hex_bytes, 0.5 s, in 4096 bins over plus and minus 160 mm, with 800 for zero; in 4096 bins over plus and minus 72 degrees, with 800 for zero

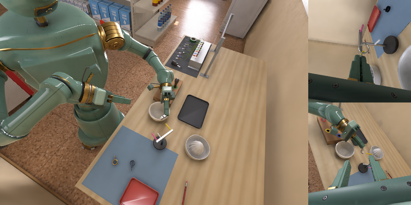R -83 443 307, 81 55 22, 56 -57 -61, 42. L 102 582 334, 1 19 -98, 3 98 19, 2. Camera 1528, 6 83 56, 100 -7 0

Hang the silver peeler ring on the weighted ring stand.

8008008008008008009D275684F90C800800800FFF
